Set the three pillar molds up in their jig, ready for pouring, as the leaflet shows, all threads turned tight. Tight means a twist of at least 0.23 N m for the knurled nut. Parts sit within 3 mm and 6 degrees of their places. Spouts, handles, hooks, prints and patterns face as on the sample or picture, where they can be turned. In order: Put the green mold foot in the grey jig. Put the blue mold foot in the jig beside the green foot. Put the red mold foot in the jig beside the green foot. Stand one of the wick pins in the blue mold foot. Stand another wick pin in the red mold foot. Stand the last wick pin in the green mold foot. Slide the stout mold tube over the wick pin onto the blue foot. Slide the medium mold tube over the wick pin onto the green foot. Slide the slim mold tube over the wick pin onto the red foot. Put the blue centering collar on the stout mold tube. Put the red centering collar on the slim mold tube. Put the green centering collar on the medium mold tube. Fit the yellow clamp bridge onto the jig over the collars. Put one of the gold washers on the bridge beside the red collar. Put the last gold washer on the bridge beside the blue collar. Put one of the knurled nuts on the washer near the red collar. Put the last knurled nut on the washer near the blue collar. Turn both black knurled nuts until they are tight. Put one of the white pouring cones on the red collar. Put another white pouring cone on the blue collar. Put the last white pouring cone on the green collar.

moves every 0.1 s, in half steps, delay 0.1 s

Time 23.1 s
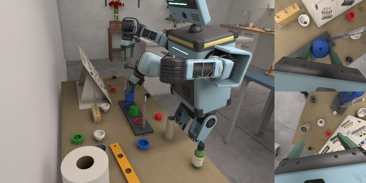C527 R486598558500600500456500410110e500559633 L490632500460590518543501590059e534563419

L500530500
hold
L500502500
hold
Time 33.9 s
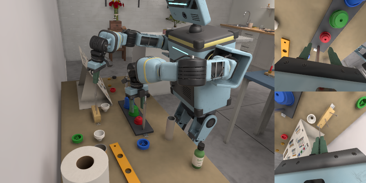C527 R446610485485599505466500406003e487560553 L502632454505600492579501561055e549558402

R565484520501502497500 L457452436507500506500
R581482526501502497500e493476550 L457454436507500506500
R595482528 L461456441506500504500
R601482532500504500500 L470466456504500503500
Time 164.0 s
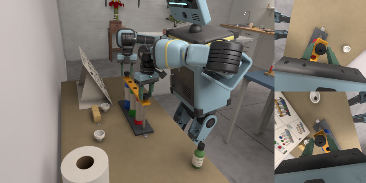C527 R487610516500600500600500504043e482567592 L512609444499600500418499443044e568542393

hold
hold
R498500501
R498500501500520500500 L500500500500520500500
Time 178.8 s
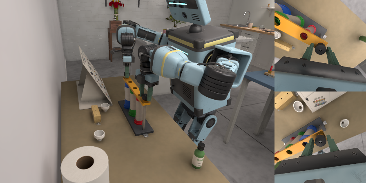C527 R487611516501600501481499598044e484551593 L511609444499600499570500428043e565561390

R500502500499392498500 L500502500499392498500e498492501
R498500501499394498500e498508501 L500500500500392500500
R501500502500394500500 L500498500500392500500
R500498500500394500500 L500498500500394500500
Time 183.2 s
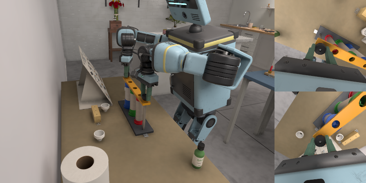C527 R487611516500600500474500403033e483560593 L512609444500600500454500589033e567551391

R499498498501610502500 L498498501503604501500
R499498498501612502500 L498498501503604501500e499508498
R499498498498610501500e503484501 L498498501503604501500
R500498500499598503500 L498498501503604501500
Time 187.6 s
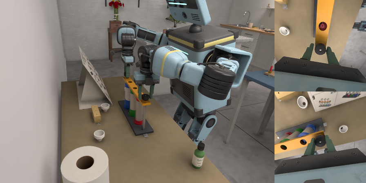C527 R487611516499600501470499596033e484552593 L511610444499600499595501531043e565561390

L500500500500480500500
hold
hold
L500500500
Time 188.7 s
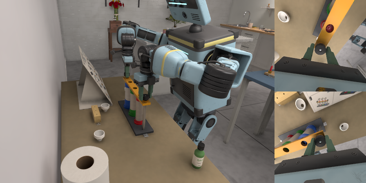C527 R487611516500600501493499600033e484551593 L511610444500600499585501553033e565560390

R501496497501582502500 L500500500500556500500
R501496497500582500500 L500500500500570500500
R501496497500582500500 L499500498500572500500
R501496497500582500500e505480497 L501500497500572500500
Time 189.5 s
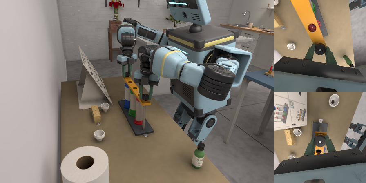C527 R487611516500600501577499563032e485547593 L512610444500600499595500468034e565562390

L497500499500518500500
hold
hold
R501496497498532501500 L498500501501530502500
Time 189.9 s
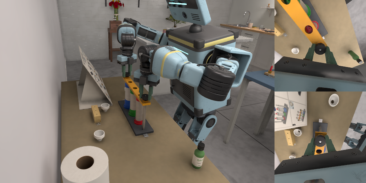C527 R487611516500600501578499563032e485547593 L512610444500600499590500456033e565562390

R501496497498556501500 L498500501500554500500
R501496497500542500500 L500500500500542500500
R501496497500518500500
hold
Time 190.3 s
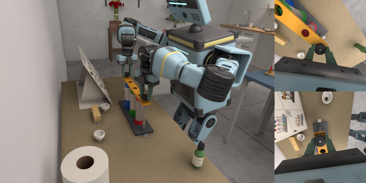C527 R487611516500600501591500542032e486547593 L512610444500600499576500435033e565563390

hold
L498500501500504500514
hold
hold
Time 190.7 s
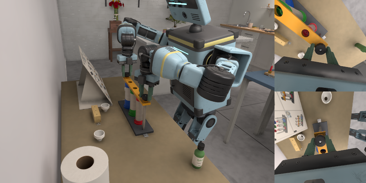C527 R487611516500600501591500541032e486546592 L511610445500600499575500434046e564563390

hold
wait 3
L501500497
hold
L501502497
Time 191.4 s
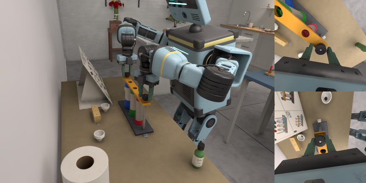C527 R487611516500600501591500540032e486546592 L511610444500600499575499434046e565563390

L502502499
hold
hold
R501496497500502500511 L502476499500500500532
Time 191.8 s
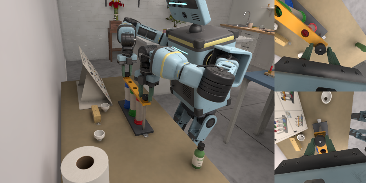C527 R487611516500600501592500540032e486546592 L511610444500600499575499434046e565564390

R501496497500494500500 L500452500
R500498500500460500500 L497436499e498464505
R499502503500424500500 L492438497500498500500
R499502503499406498500e497512504 L479466492
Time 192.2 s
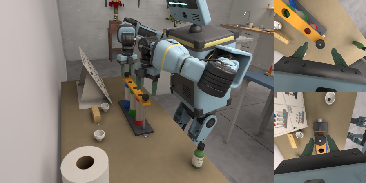C527 R487611516500600501581500558043e486547592 L511599444499600499575500434078e564559390

R500498500499404498500 L464502488500498500500
R499500498500404500500 L453532485
R500502500500404500500 L445548482500498500500
R500500500502402499500 L435558480500496500500
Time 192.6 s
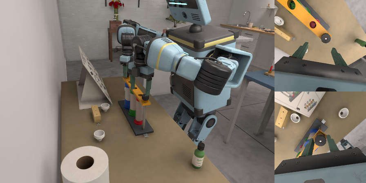C527 R487611516500600501522500597043e485550593 L503601441500600499576499435078e562558392

R500498500500402500500 L429566476
R500500500499402498500e498508501 L426572475501498502500
R500500500499404498500 L426570475501496502500
R500500500500404500500 L427570477e465526528
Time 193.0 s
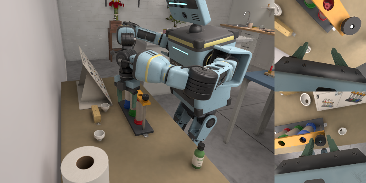C527 R487611516500600501451500587043e484553593 L488616436500600499578499437078e555566396

R500500500500404500500 L429570476499498503500
R500500500502402499500 L427570477499498503500
R500500500502402499500e499506498 L427568477499496503500
R500500500499402498500 L429568476
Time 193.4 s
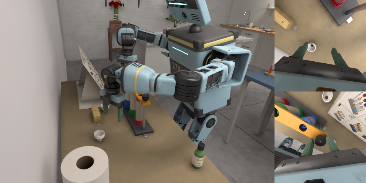C527 R487611516500600501405500533043e483556593 L473631430500600499579499438078e546572403

R500500500499410498500 L434562478500498500500
R501502502500444500500 L448552485500498500500
R500500500500480500500 L464532490
R500498500 L481514493
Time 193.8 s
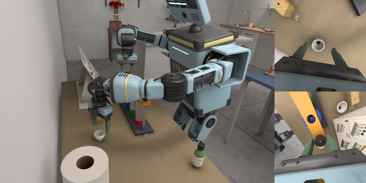C527 R487611516500600501402500481043e483557593 L460643425501600499580499440078e537579415

L495504498
hold
hold
hold
hold
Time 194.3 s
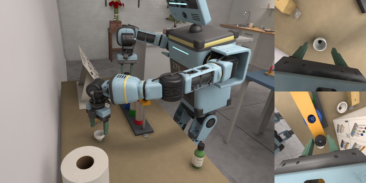C527 R487611516500600501402500481043e483557593 L459644425500600499580499440078e535581418

hold
R500502500 L498498501
hold
L498500501
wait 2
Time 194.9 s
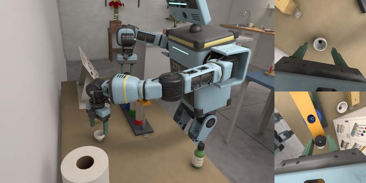C527 R487611516500600501402500481043e483558593 L459644425500600499580499440078e535580419

R500500500500500500480 L500514500
R500500500500506500500 L500528500
R500500500500534500500 L500536500
R500500500500564500500 L500534500
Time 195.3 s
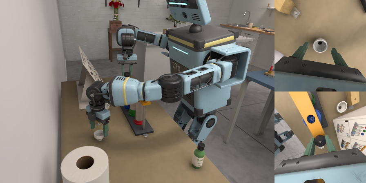C527 R487611516500600501401500485034e483558593 L459648425500600499580499440078e535582419

R500500500500578500500e503486501 L500528500
R500500500500580500500 L500520500
R500500500501582502500 L500510500
R500500500501582502500
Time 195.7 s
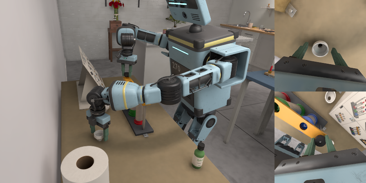C527 R487611516501600501408500540032e483556593 L459653425500600499580499440078e534585421

R500498500501584502500
R500498500501578502500
R500498500500550500500
R502498499500522500500
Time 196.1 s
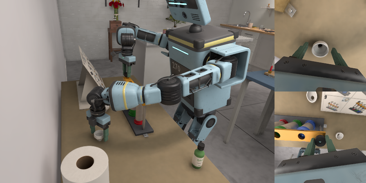C527 R487611516500600501442499582034e484554593 L459654425500600499580499440078e535586421

hold
hold
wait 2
R500500500500532500500 L500500500500500500467
R500500500501556502500e503486501
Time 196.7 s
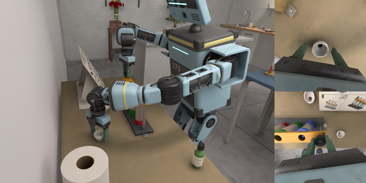C527 R487611516501600501446499584033e484554593 L459654425500600499580499440078e535586420

R500500500501542502500
hold
hold
hold
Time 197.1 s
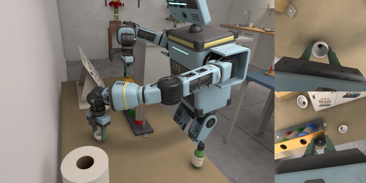C527 R487611516500600501469499595033e484552593 L459654425500600499580499440048e534586420

hold
hold
R500500500500502500514
hold
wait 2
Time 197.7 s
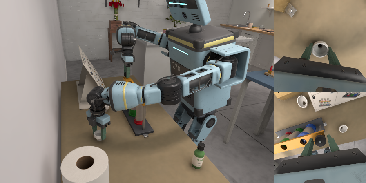C527 R487611516500600501470499595046e484552593 L459654425500600499580499440048e535586420

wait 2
R500476500500500500532 L500474500
R500454504 L500446500e502466486
R501438521500498500500 L503418501e506450480
R502442541500496500500 L512406506500498500500
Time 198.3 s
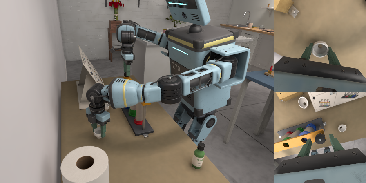C527 R487606516500600501470499596067e485550594 L458648425500600499580499440048e535582419

R502466565500496500500 L525400519500496500500
R504500584500494500500 L541408531500494500500
R505522595500492500500 L559422541500492500500
R505534595500492500500 L571434548502492499500e537464456
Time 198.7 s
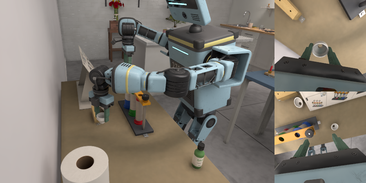C527 R487599532500600501466499594078e490550612 L465625430499600499582500443048e541570409

R504546589500494500500 L578444554501490497500
R503556581500496500500 L581446554499490498500
R503574563500496500500e532540562 L579450555501490497500
R502588541500496500500e522536541 L579450555502490499500
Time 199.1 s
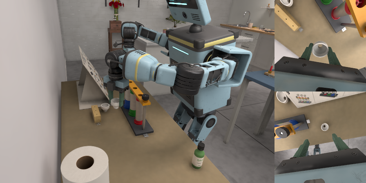C527 R488608549500600500463500593078e496557626 L480614440499600498585500448048e547565403

R500596520 L581450554502490499500
R499596507 L578452554502490499500e516468492
R500596500 L569466547501490497500
R500590500 L557482541501492497500
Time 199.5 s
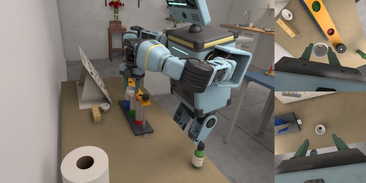C527 R488628554500600500461500592078e498565631 L496604453499600499589501454048e551560400

R500572500 L539508530
R500546500 L524522517500498500500
R500522500 L512518507
R500506500 L504506503
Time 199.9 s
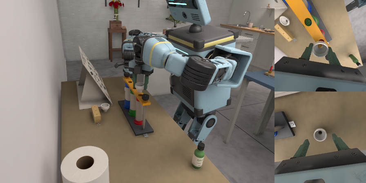C527 R489644554500600500461500592078e497572630 L505604460499600499591501458048e552559399

L500500500502500499500
hold
R500502500 L499502498
R500514500 L500512500
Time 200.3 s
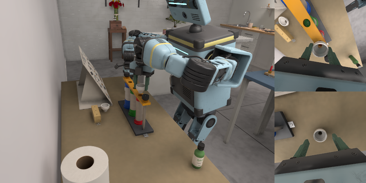C527 R489645554500600500461500592078e497572630 L506604460499600500591501458048e552559399

R500526500 L500524500
R500534500 L500524500
R500536500 L500518500
R499528498 L500516500
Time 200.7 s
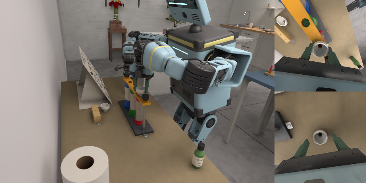C527 R489650555500600500461500592078e496575629 L506608460499600500591501458048e552562399

R500520500 L500514500
L500508500
L500504500
R500500500 L500502500
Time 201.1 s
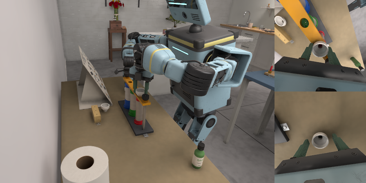C527 R489654554500600500461500592078e496577629 L506611460499600500591501458048e552563398

hold
R500500500500500500467 L500502500500500500515
Re497492499
hold
hold
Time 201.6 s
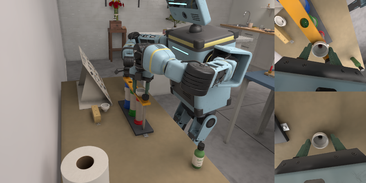C527 R489654554500600500461500592060e496576629 L506611460499600500591500458062e552563398

hold
hold
hold
hold
R500476500 L500476500e502480504
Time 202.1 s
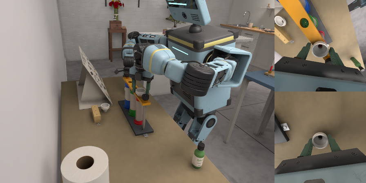C527 R489654554500600500461500592049e496576628 L506611460499600500591501458063e552563398

R500448500 L500450500
R500420500498492501500 L503430496
R503408501500482500500 L508432489
R500396500500478500500 L518450478
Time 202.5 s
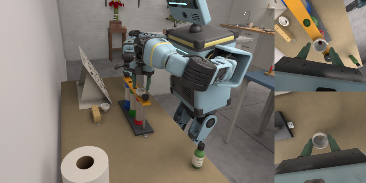C527 R489644555500600499459501591049e497572630 L506602459499600500591501458063e553558399

R499394498502476499500 L529476464
R499394498502476499500e504454500 L542496449
R500392496500476500500e505450497 L551502436
R502396486500474500500 L560508425
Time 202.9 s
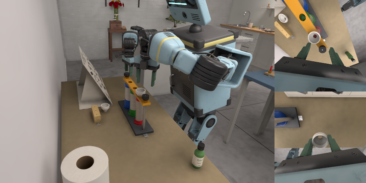C527 R488618555499600499442500581049e499560632 L514595450499600500591501458063e564557391

R503404470502474499500 L564512421
R504424443502472499500 L564514421499500498500e597516456
R503444419500472500500 L558512426e595510466
R506464404500474500500 L545510441e576514477
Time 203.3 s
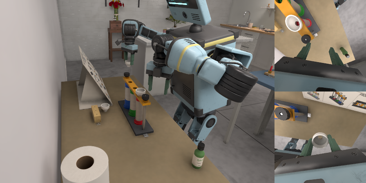C527 R489601548499600500428500570049e496553625 L526597436499600500591501458063e580560383

R507476397500476500500 L532504460
R508484395500476500500 L517504481
R508486395497476499500 L504502494
R506490395497476499500e483484399
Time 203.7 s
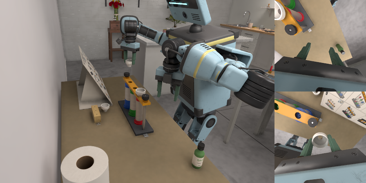C527 R491595526500600501416499555049e488547603 L534599426499600500591500458063e593562380

R506502400498474501500e490488403
R505528418499472503500
R506552442500472500500
R502556468500478500500
